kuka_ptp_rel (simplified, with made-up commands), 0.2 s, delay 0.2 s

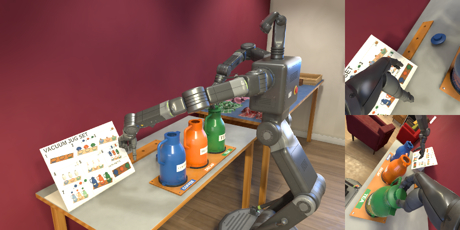R joints 103 32 -108 122 87 -38 10, 320 21 288, -1 0 -100, 14 99 0, 28, tips 14 24 124, 23 67 125, 5 68 125, -10 41 58, -21 40 52. L joints 81 68 -110 51 145 -48 -73, 485 572 164, 0 0 -100, -86 51 0, 92, tips 15 6 125, 23 -101 125, 6 -100 125, -10 -41 66, -21 -39 59. Torso joints 363. Base. Camera -452 1506 811, 56 -76 -33, -81 -58 -2

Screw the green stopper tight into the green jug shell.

R: PTP_REL {A1 -2.31, A2 -2.56, A3 2.86, A4 3.96, A5 -11.77, A6 -13.78, A7 25.52}
R: GRIP(13.2)
L: PTP_REL {A1 0.05, A2 0.03, A3 -0.02, A4 0.08, A5 -0.05, A6 0.03, A7 0.05}
L: GRIP(92.0)
